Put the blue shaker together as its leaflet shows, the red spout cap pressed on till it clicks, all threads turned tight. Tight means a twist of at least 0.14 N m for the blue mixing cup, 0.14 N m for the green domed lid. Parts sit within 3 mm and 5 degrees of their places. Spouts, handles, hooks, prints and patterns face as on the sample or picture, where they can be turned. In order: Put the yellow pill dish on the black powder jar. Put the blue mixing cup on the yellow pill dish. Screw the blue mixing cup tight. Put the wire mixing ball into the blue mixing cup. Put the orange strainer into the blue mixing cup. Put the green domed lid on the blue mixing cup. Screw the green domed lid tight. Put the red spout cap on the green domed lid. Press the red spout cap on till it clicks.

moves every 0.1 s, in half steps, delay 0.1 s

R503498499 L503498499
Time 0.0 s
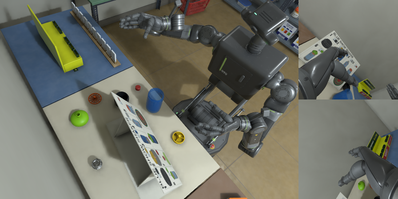C557 R500635423444498417418491556096t515488623i521606624m504606625r487607622l472604602e531692502 L574663342415491552552502586096t515512623i521394624m504394625r487393622l472396602e662740341

Rm500498500
Ri498500500m500481499r500489501l500498501
Ri496500500m500456485r500458494l502476507
R504496500i495500500m502445462r502437467l506446496
Rm502460457r503450448l507440468
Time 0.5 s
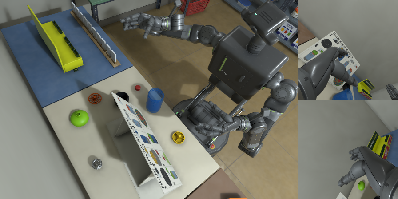C557 R500635422444498417418491556085t515488623i518605624m504571617r487576620l473588608e531692502 L574663342415491552552502586096t515512623i521394624m504394625r487393622l472396602e662740341

Ri498500500m502483470l505463455
Rr501497480l501490465
Rm500499494l500500486
Ri500499500m500500495r500501495l500501494
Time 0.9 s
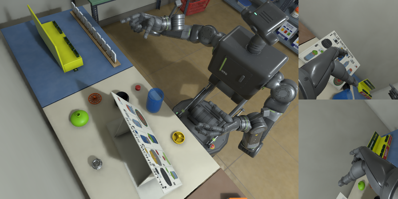C557 R500635422444498417418491556071t515488623i515605624m506543579r490539570l479539564e530692502 L574663342415491551552502586096t515512623i521394624m504394625r487393622l472396602e662740341

R508508486505496498500t500506501i500494501 L504482500
R512524464511488493500t500511501i500489501 L504454500
R519542439522476487500t500512501i500486501 L503420499
R522556419532464482500t500513500i500486500 L502398501
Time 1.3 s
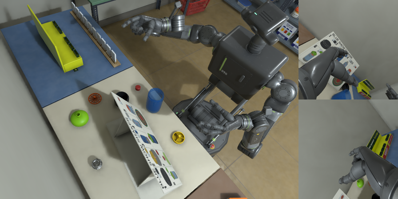C557 R501638419447503415415491552058t515496624i515596625m506543574r490540566l479539560e530692501 L574659342415491551552502586096t515512623i521394624m504394625r487393622l472396602e660738339

R526562407542456480500t500512500i500487500 L502384501
R526562403548450480500t500513500i500487500 L504378501
R526560403554448482500t500513500i500488500 L504376500
R525560405556446487500t500511500i500488500 L504378500
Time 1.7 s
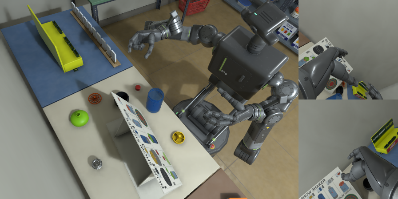C557 R506651401475533409403492524034t515512624i515578625m506543574r490540566l479539560e527692495 L573638342415491552552501586096t515512623i521394624m504394625r487393622l472396602e644722327

R527560406555446491500t500509500i500495500 L504380500
R532562403555446495500t500508500i500496500 L504380500
R541566404554450499500t500502499i500495499 L504392501
R548568407552452505500t501514496i502481495m500500498r500500497l500500498 L504410501
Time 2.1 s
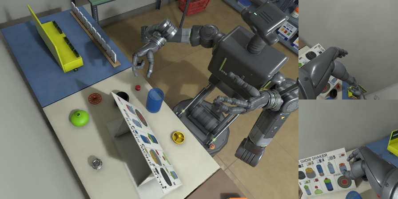C557 R512665384507564424401496487019t515523624i516570625m506543574r490540566l479539560e522690482 L574616342415491552552501586096t515512623i521394624m504394625r487393622l472396602e632699319

R558570415543460505500t499500500i499500500m500501500r499500500l501500500 L504442500
R568572423532470506500t501512498i501492498m500500499r500500499l500500499e497504422 L504470500
R577574433518482504500t499496502i498509502m500500501r500500501l500500501
R585574440507492503500t500496501m500500501
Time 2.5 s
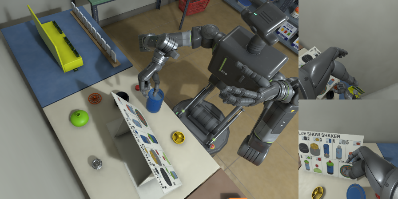C557 R523679369521582446407500463006t516531623i516561623m506544573r490540565l479539559e520689465 L574606342415491552552501586096t515512623i521394624m504394625r487393622l472396602e628686317

R590572449i499507502r500500501 L504498501
R594572450
R593574452
R593574452
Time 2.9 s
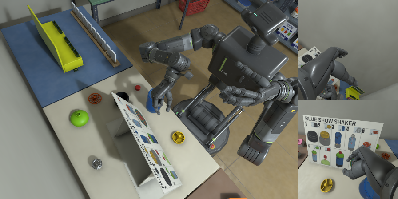C557 R540693359521583448408500461016t515525624i515568625m506544574r490540566l478539560e523696454 L574606342415491551552502586096t515512623i521394624m504394625r487393622l472396602e628686317

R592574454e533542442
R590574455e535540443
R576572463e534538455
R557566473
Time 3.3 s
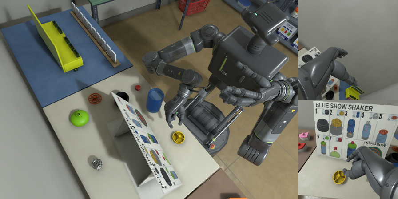C557 R558710349521583448408500462016t515525624i515568626m506544574r490540566l478539560e530706441 L574606342415491551552502586096t515512623i521394624m504394625r487393622l472396602e628686317

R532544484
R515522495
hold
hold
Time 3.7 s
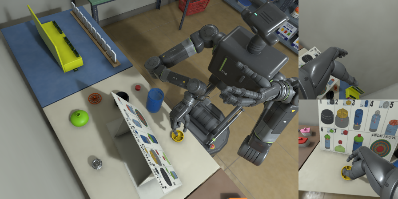C557 R562716347521583448408500462016t515525624i515568626m506544574r490540566l478539560e533710439 L574606342415491551552502586096t515512623i521394624m504394625r487393622l472396602e628686317

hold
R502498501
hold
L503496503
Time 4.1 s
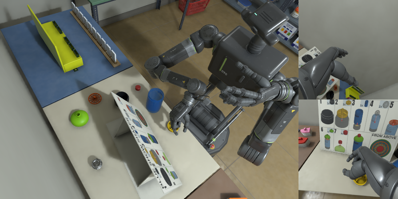C557 R562716347521583448408500462016t515525624i515568626m506544574r490540566l478539560e533710439 L574606342415491551552502586096t515512623i521394624m504394625r487393622l472396602e628686317

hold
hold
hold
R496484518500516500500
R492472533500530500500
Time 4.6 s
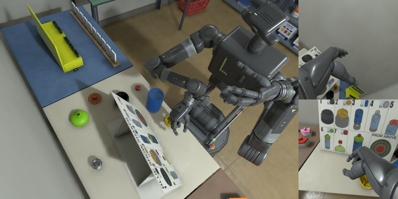C557 R562716347521583448408500462016t515525624i515568626m506544574r490540566l478539560e533710439 L574606342415491551552502586096t515512623i521394624m504394625r487393622l472396602e628686317

R490472543500538500500
R491484541500538500500
R491494540502536501500e490474486
R493496540502536501500e453398489
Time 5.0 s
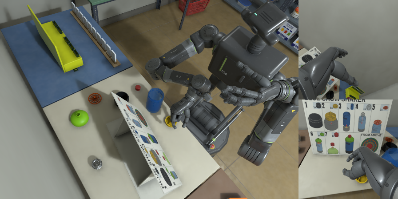C557 R560712353510583445402500481016t515525624i515568626m506544574r490540566l478539560e534710436 L574606342415491551552502586096t515512623i521394624m504394625r487393622l472396602e628686317

R489498547502540501500e433330490
R484500554503546499500e445308488
R482508553503544499500e473338486
R484516547501538498500e492390486
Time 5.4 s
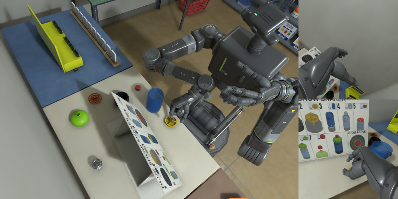C557 R558712361496583444400500507016t515525624i515568626m506544574r490540566l478539560e525686434 L574606342415491551552502586096t515512623i521394624m504394625r487393622l472396602e628686317

R490522537501528498500e499440491
Re500474494
R499502508
R501498503502500501500
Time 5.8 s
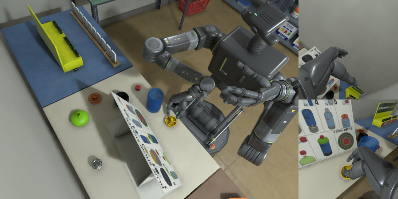C557 R555715368486583446403500526016t515525624i515568626m506544574r490540566l478539560e524671432 L574606342415491551552502586096t515512623i521394624m504394625r487393622l472396602e628686317

hold
hold
hold
hold
hold
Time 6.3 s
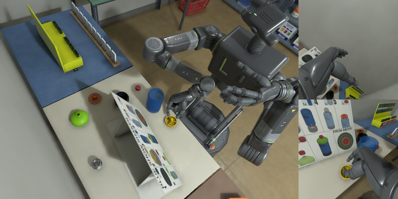C557 R555715368486583447403500526016t515525624i515568626m506544574r490540566l478539560e524671431 L574606342415491551552502586096t515512623i521394624m504394625r487393622l472396602e628686317

hold
R502496501
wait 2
R501498503
R501500503
R503516503
R504534506
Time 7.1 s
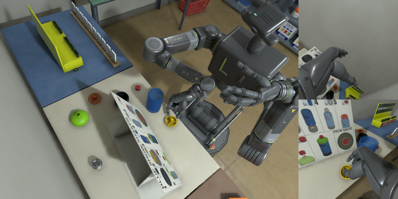C557 R555715368486583447403500526016t515525624i515568626m506544574r490540566l478539560e524671431 L574606342415491551552502586096t515512623i521394624m504394625r487393622l472396602e628686317

R506546507
R505544504t500502500i500498500e503526499
R504536501t500503500i500497499e500518500
R502526501t500507499i500493498m500500498r500500498l501500498
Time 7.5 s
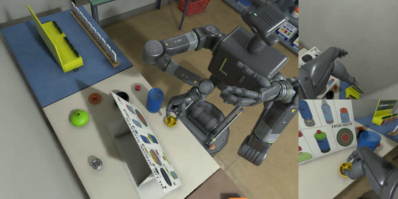C557 R555723369486583447403500526015t515525624i515568626m506544574r490540566l478539560e525675431 L574606342415491551552501586096t515512623i521394624m504394625r487393622l472396602e628686317

R501514503t500499500i499500500m500499500r500501500l501500500
Rt500502500i500497500m500500499r500500499
Rt500499501i500502501m500500501r500500501l500500501
Rt500502500i500499500
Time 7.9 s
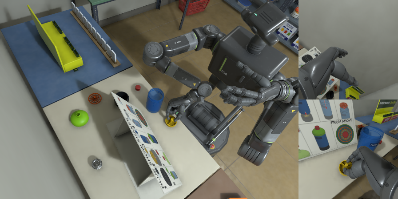C557 R555726369486583447403500526010t515529624i515564625m506543573r490540565l479539559e525677431 L574606342415491551552502586096t515512623i521394624m504394625r487393622l472396602e628686317

Rt500501500
Rt500505500i500496500
hold
Rt500504500i500496500
Rt500504500i501496500
Rt500504500i501496500
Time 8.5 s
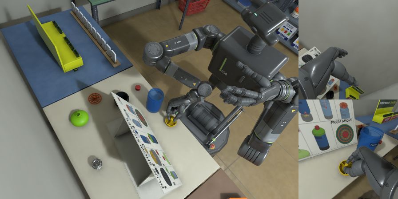C557 R556726369486583447403500526003t515534624i516561625m506543574r490540566l479539560e525677431 L574606342415491551552502586096t515512623i521394624m504394625r487393622l472396602e628686317

Rt500502500
Rt500503499i500497499
Rt501508497i501492497m500500497r500500497l500500498
Rt501511496i501490496
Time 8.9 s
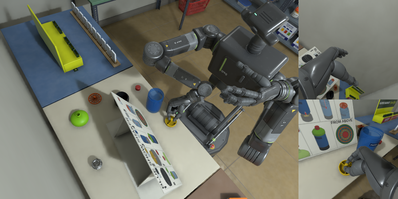C557 R556726369486583447403500526001t515535624i516558625m506543573r490540565l479539559e525677431 L574606342415491551552502586096t515512623i521394624m504394625r487393622l472396602e628686317

Rm500500497r500500497l501500497
Rt501511497i502490497m500500497r500500497
Rm500500497r500500497l501501498
Rm500500497r500500497l500500498
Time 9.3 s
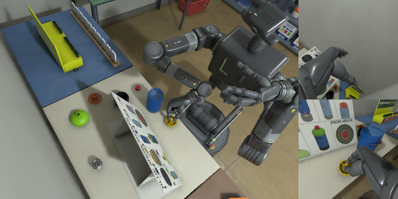C557 R555726369486583447403500526000t516536624i516558625m506544570r490540562l479539556e525677431 L574606342415491551552502586096t515512623i521394624m504394625r487393622l472396602e628686317

hold
R502484501i501489496m500500497r500501497l500500498
R502458501
R502426501m500500497r500501498l500501498e495452502
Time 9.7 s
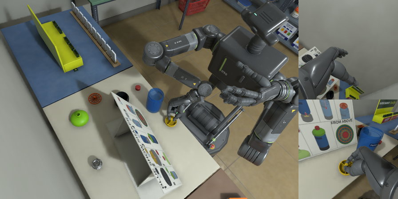C557 R556725369486583447403500526000t516536624i516558625m506544566r490541559l479540554e525677431 L574606342415491551552502586096t515512623i521394624m504394625r487393622l472396602e628686317

R499400502e497422503
R497386503m500501498r499501498l500501498e498402510
R494380504500502500500e503398516
R481384510e503392537
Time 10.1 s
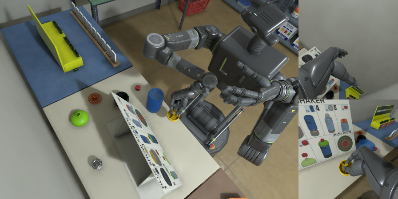C557 R555707369486583447403500526000t516536624i516558625m506544564r490542556l478541552e525665431 L574606342415491551552502586096t515512623i521394624m504394625r487393622l472396602e628686317

R461392517m500500499r500502499l500501499e502382569 L501498503
R436410527500502500500e500388601
R416432537e495428616
R400456544e483482624
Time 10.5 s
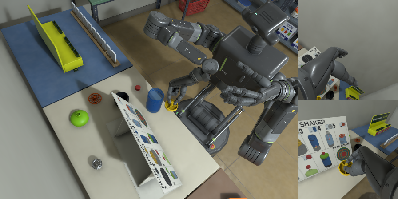C557 R547688372485583447404500527000t516536624i516558625m507545563r490543555l478542550e525644443 L574606342415491552552502586096t515512623i521394624m504394625r487393622l472396602e628686317

R392478547500502500500e481516619
R390490548e485530612
R391496546500504500500e490534605
R391498546e495540599
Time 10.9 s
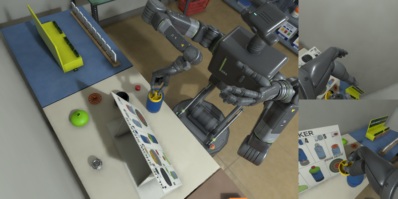C557 R524684382485584447404501529000t516536624i516558625m507545563r490543555l478542550e522645470 L574606342415491552552501586096t515512623i521394624m504394625r487393622l472396602e628686317

R391498546e499546587
R391504546499502502500e503544582
R393514545e508538569
R401532542499504502500
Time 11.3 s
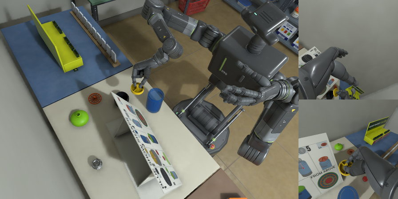C557 R506685389484583447404501530000t516536624i516558625m507545563r490543555l478542550e522651482 L574606343415491552552502586096t515512623i521394624m504394625r487393622l472396602e628686317

R414556536
R434580528
R457598518
R479598509
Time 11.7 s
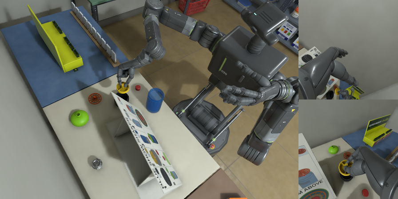C557 R490697396483583447405501531000t516536624i516558625m507545563r490543555l478542550e523658492 L574606343415491551552502586096t515512623i521394624m504394625r487393622l472396602e628686317

R494588504e497524501
R502562501
R504530500500502500500
hold
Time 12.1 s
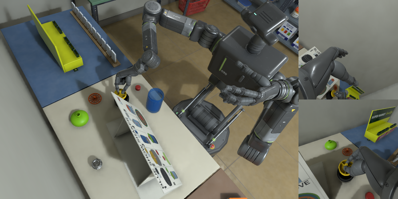C557 R488713397483583447405500531000t516536624i516558625m507545563r490543555l478542550e523664492 L574606343415491551552502586096t515512623i521394624m504394625r487393622l472396602e628686317

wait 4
R503496499
hold
hold
hold
R509502499
R514510497
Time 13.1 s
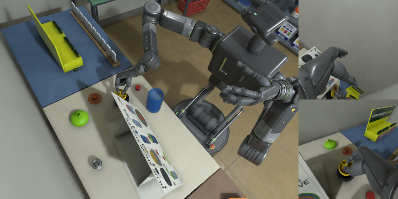C557 R488712396483583447405501532000t516536624i516558625m507545563r490543555l478542550e523664492 L574606343415491551552502586096t515512623i521394624m504394625r487393622l472396602e628686317

R512518496
R507520498
R502524501
R502528501
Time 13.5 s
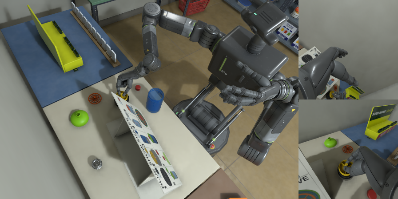C557 R490716396483583448405501532000t516536624i516558625m507545563r490543555l478542550e523665491 L574606343415491551552502586096t515512623i521394624m504394625r487393622l472396602e628686317

R502532501
R503532499
R503526499
R503518499
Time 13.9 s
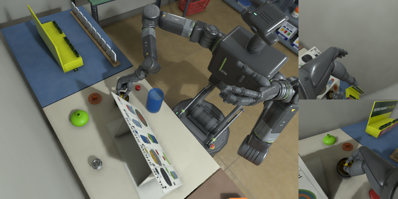C557 R490722396483583447405501532000t516536624i516558625m507545563r490543555l478542550e522667491 L574606343415491551552502586096t515512623i521394624m504394625r487393622l472396602e628686317

R504510501
hold
R502500501
hold
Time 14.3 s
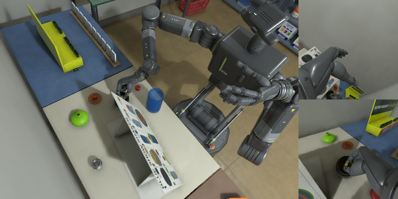C557 R490725396483583447405501532000t516536624i516558625m507545563r490543555l478542550e522668490 L574606343415491551552502586096t515512623i521394624m504394625r487393622l472396602e628686317

hold
hold
Rt501508497i501492497
Rt500503499i500497499
Rt500499500i500501500
